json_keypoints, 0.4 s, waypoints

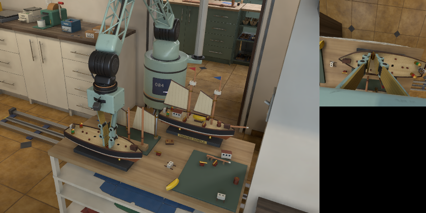R 890 -112 924, 0 0 -100, -28 -96 0, 14. Base. Camera 1814 217 1635, -87 -12 -49, -16 99 4
{"arm": {"points": [890.3, -112.6, 1043.5, 894.7, -95.8, 923.6, 885.1, -128.6, 923.5]}, "base": [0.0, 0.0, 0.000]}

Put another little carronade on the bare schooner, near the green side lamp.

{"arm": {"points": [890.5, -112.7, 1049.0, 896.1, -90.9, 929.1, 883.7, -133.6, 929.0]}}
